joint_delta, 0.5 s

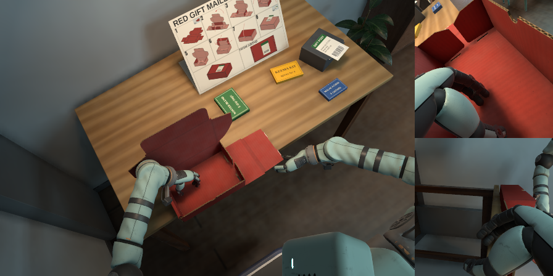R joints 14 57 -33 99 135 -35 -128, 450 -220 743, 69 30 -66, -18 95 24, 32, tips 13 17 104, 18 61 105, 3 61 105. L joints 64 37 -55 73 116 -86 -19, 520 101 799, -18 14 -97, -8 98 15, 43, tips 12 -11 104, 18 -69 106, 4 -64 104. Torso joints 215. Base. Camera 179 91 1811, 42 -13 -90, -51 -85 -12

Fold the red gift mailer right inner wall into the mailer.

R512560501564495526560507t500496500i500503500m500505500 L499493494486497497498510t500499500i500499500m498481503 B500500500
